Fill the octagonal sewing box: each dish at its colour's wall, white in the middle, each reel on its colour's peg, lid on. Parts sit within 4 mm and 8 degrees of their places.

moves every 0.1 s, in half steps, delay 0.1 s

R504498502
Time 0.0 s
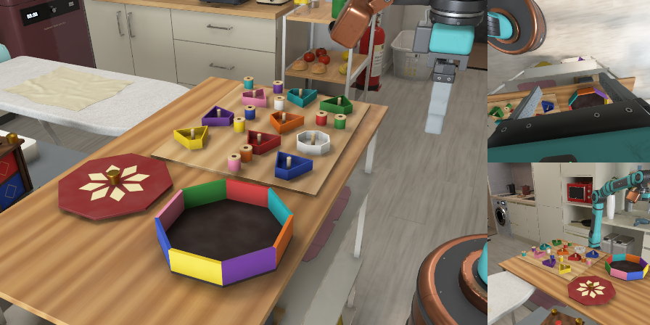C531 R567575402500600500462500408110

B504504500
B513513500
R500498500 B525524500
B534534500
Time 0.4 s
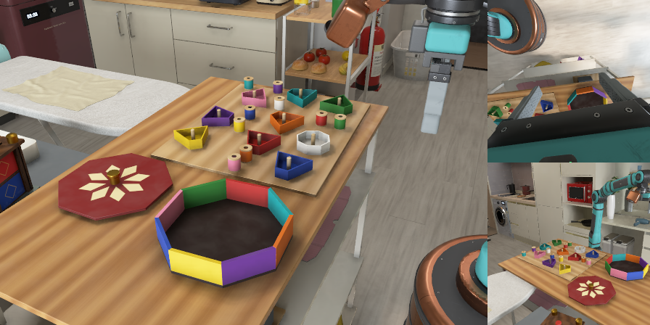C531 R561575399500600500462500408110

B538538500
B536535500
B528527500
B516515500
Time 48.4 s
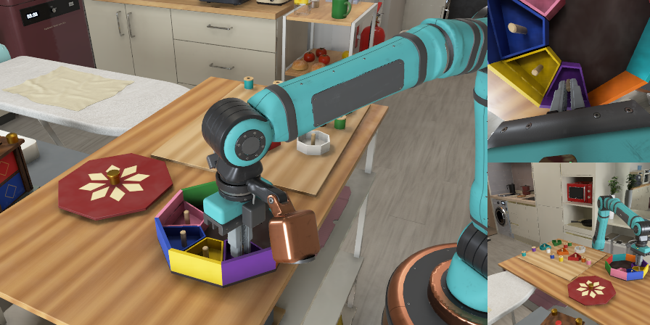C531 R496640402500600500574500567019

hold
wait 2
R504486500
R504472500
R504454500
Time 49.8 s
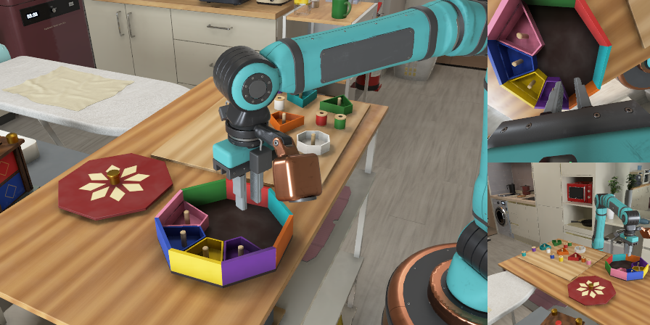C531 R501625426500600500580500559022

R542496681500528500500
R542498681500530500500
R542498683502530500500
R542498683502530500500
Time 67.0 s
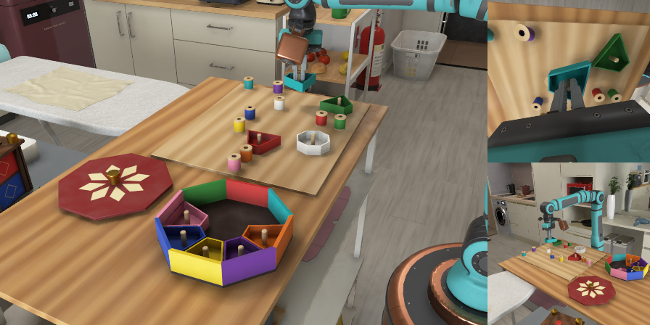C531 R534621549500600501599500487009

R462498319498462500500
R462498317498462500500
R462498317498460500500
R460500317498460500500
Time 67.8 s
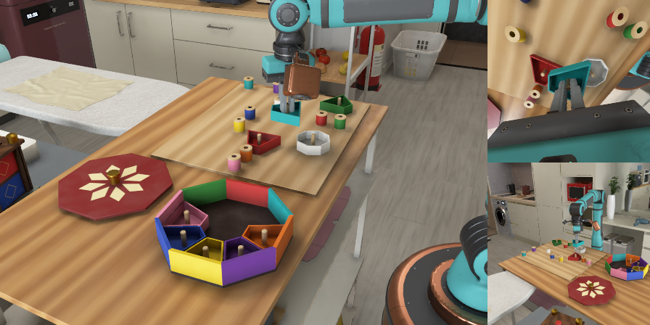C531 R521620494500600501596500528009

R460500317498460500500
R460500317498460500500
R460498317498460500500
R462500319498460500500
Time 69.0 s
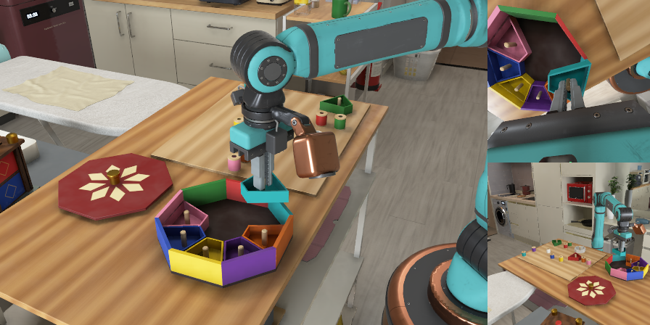C531 R506623428501600501574499567008

hold
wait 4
R504496502
R504496504
hold
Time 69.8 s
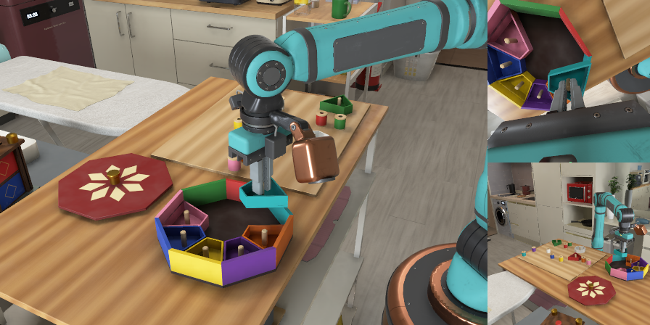C531 R506624427501600500574499567008

hold
hold
hold
R504510500
R504522500
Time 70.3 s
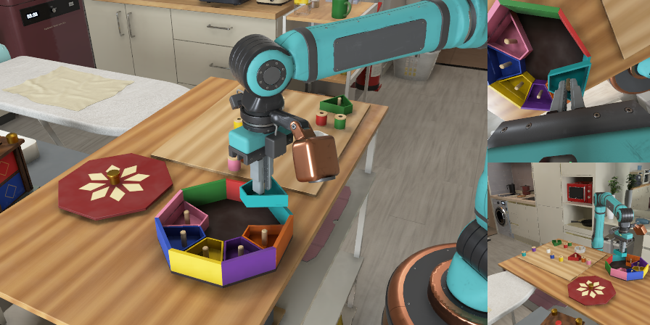C531 R506624427501600500574499567008

R504536500
R506540502
R506538502500498502500
R506534502
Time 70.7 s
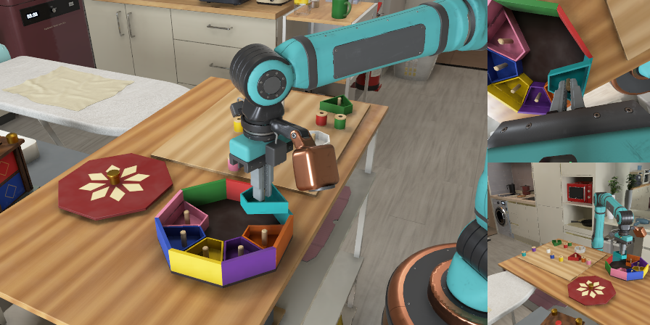C531 R506629427501600500574499567008

R506528502
R504522502500500500500
hold
hold
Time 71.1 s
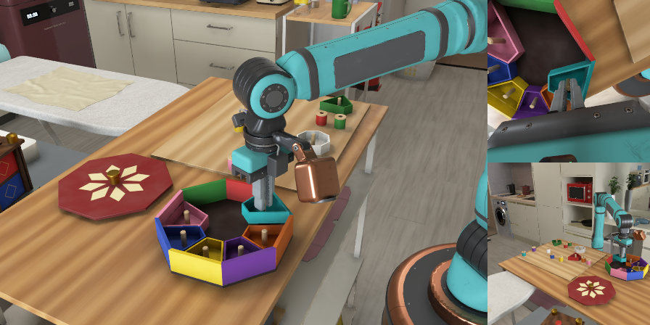C531 R507634428500600500574500568008

hold
hold
R502508500
R504518500
R504526500
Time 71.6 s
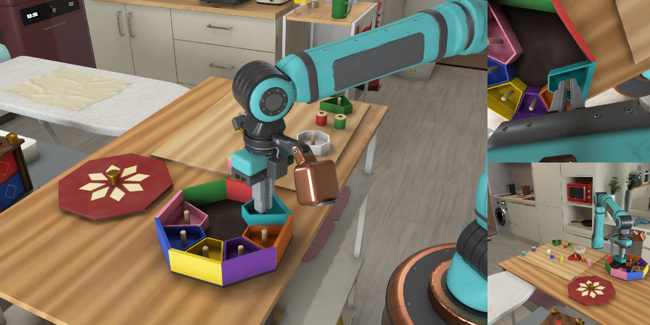C531 R507635428500600500574500568008

R504526500
R502520500
R502512502500500500511
hold
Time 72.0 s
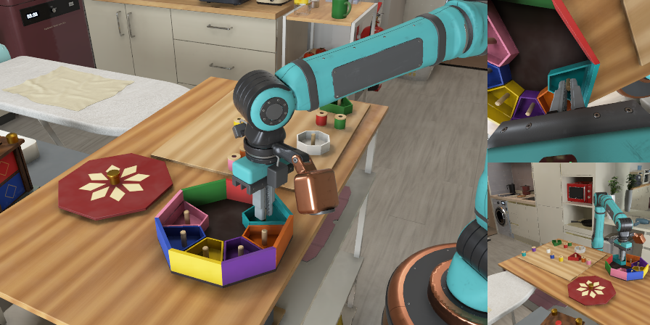C531 R507640428500600500574500568017

hold
hold
R502498500
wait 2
R504486500
R504474500
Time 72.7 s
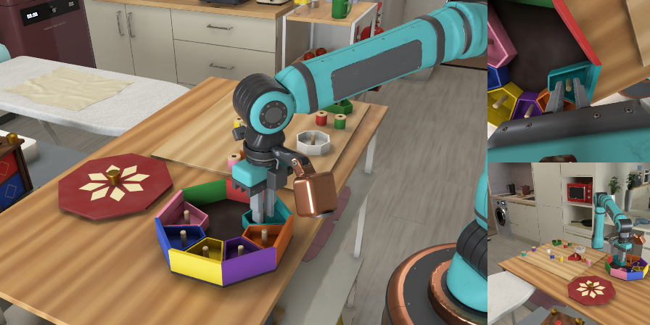C531 R507640428500600500574500567019

R504458500
R502446504
R502438524500502500500
R503434550500506500503
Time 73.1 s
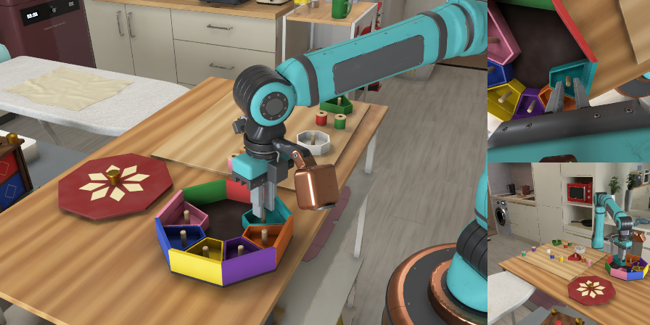C531 R507633428500600500574500567019

R504444594500514500500
R503458633500522500500
R503474663500528500500
R502486679500532500500
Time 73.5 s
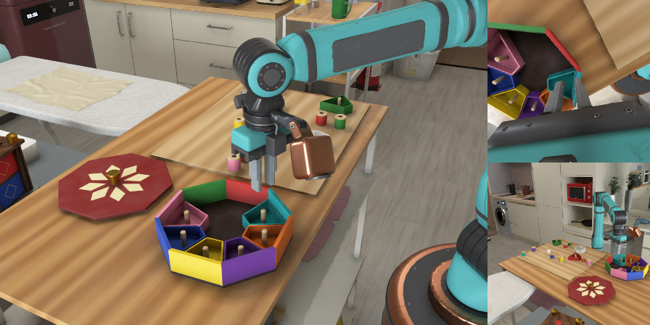C531 R507626445500600500580500560022

R504494685500534500500
R503498687502534500500
R503498687502534500500
R504500685502534500500
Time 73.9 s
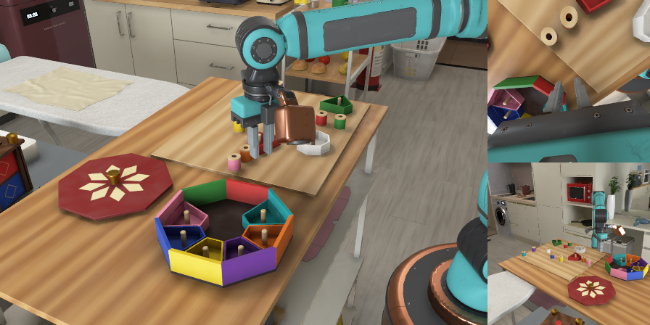C531 R507625473500600499589500545022

R502510677502532500500
R503522663502530500500
R504538623502522500500
R503548580
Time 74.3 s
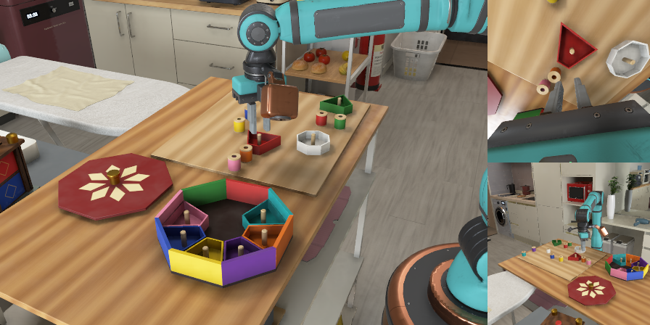C531 R507627496500600499595500532022

R503548540
R503538518
R502524506
hold
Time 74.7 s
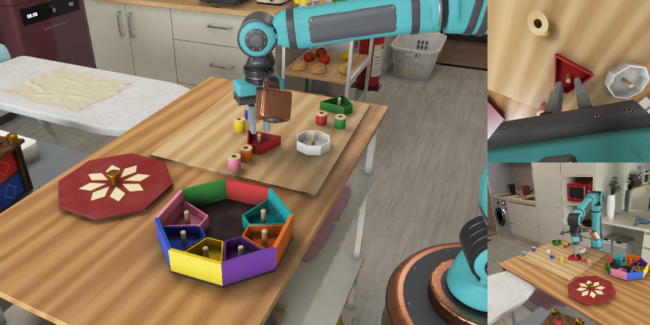C531 R507634503501600500596500528022

hold
hold
hold
R502504500
R502512500
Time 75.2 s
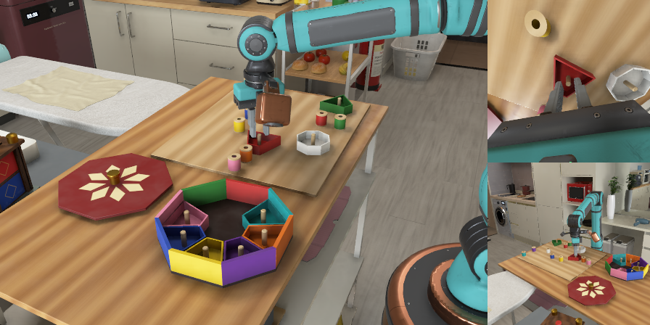C531 R507635503500600500596500528022

R502518500
R502520500
R502516500
R502510500
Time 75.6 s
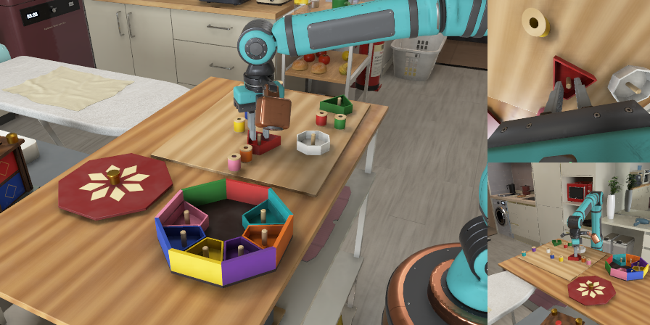C531 R507638503500600500596500528022

hold
hold
R502498500500500502477
hold
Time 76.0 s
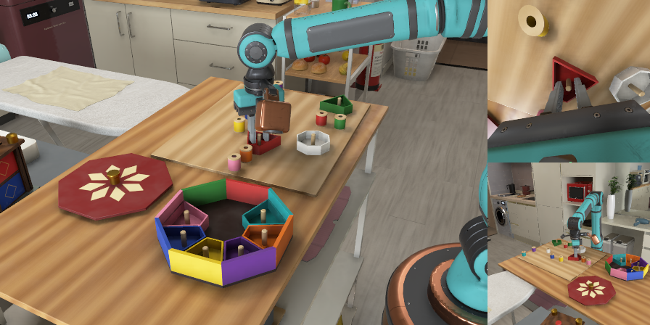C531 R507639503500600500596500528022

hold
R502498500500500500500
hold
hold
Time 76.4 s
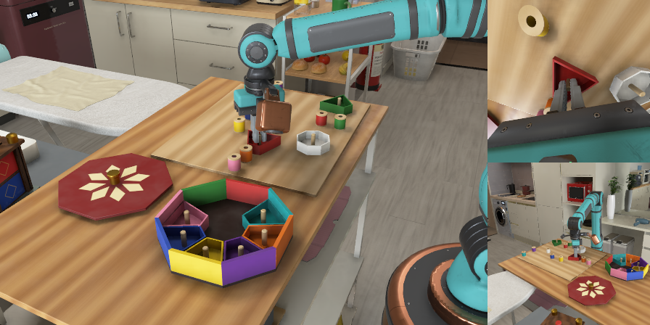C531 R507639503500600500596500528009

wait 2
R502484500
R502468500
R502448500
R502434496
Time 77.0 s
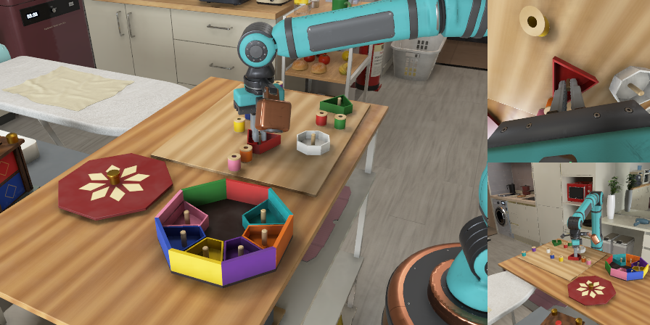C531 R507636503500600500596500528008

R499422478
R493416451
R486426407
R479444366500498500500
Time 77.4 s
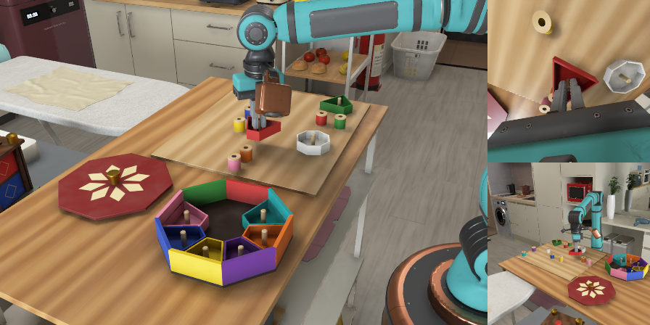C531 R506626499500600500596500528008

R475466334
R472482320500496500500
R473492314
R473498314498496500500
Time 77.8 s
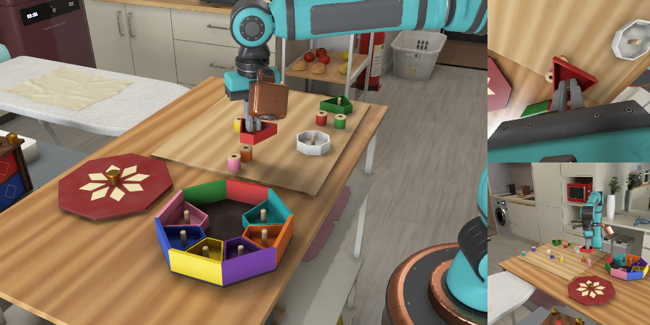C531 R502620475500600501596499529008

R472502320
R475506332
R481512364498498502500
R487520399
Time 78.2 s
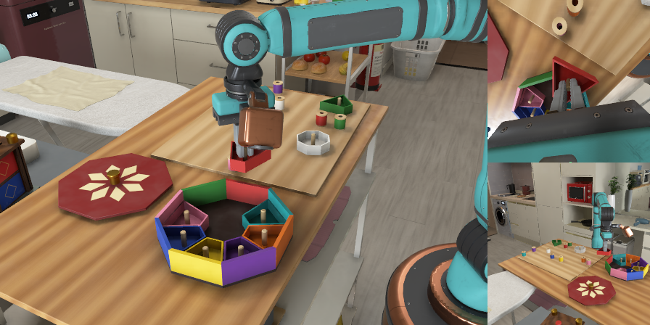C531 R497621448501600501595499530008

R494516441
R498510472
R501502490
hold
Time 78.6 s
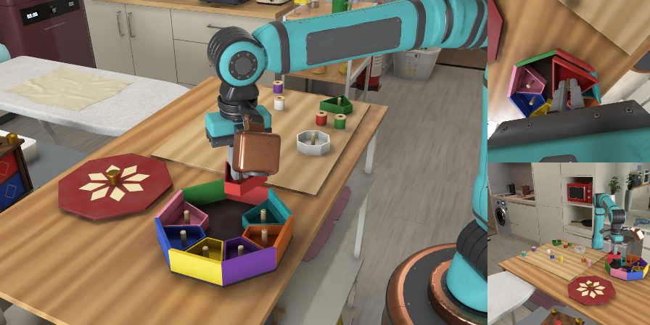C531 R496624438500600500595500531008

hold
hold
R502510500
R502522500
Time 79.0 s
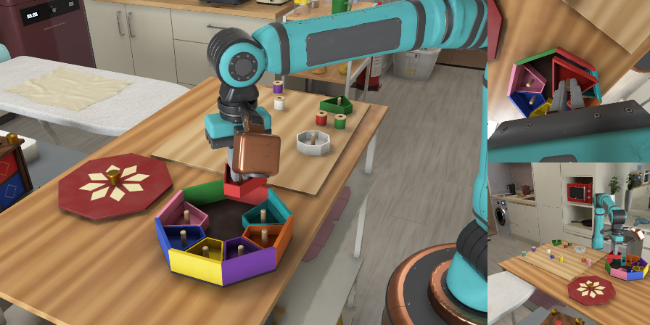C531 R496624438500600500595500531008

R504536502500498500500
R504540504
R506540506
R504536506
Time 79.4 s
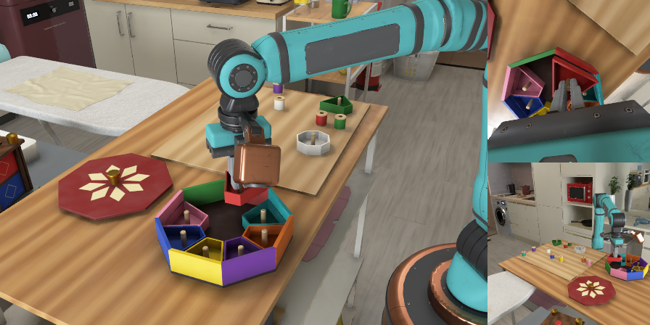C531 R496630438500600500595500531008

R504528504
R504522502
hold
R502504500
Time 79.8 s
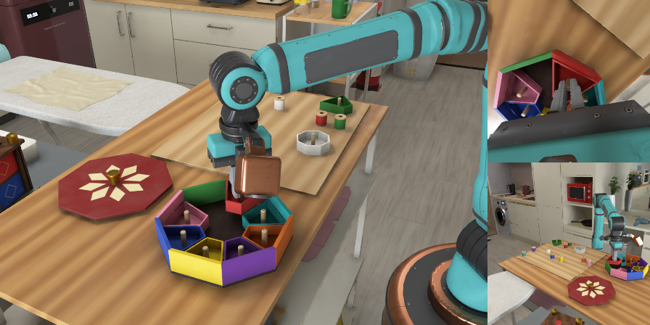C531 R496635438500600500595500531008

hold
hold
R502508502
R504518502
R504526502
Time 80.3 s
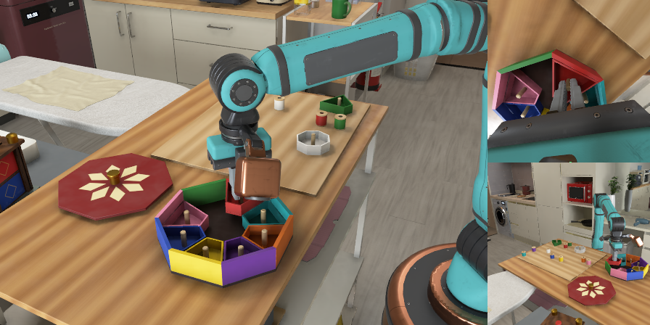C531 R496636438500600500595500532008

R504526500
R502520500
R502512500500500500511
hold
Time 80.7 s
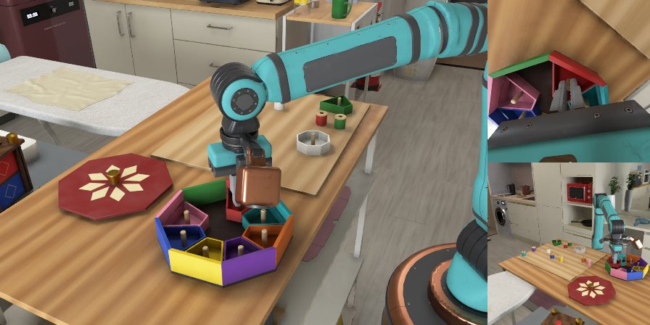C531 R496640438500600500595500531012

hold
hold
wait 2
R502486502
R502474502
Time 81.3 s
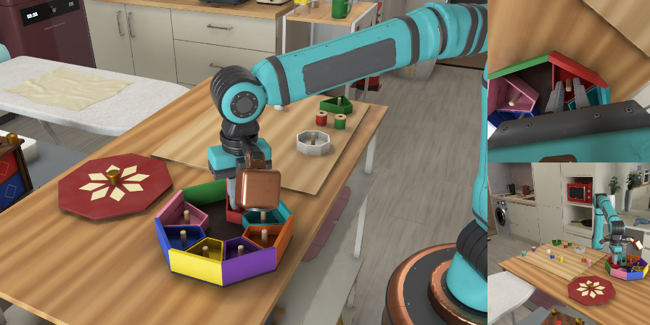C531 R496640438500600500595500531019

R502456502
R504444504
R515434521500502500500
R529434544500504500503
